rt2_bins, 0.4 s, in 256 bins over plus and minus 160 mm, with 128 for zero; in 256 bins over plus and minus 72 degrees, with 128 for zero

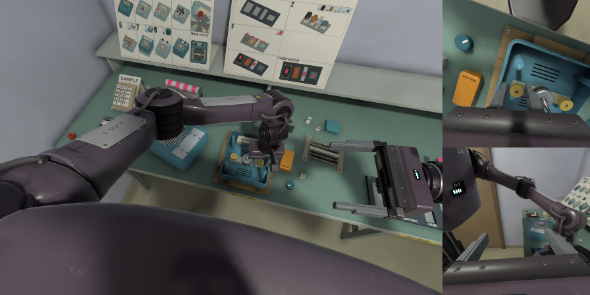R 310 -168 362, -4 98 -21, 100 5 5, 110. L 463 -54 46, 0 0 -100, -22 98 0, 34. Base. Camera 120 13 704, 49 12 -86, 24 -97 0

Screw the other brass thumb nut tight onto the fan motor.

0 128 128 128 128 128 128 0 128 128 128 127 128 134 213 128 128 128
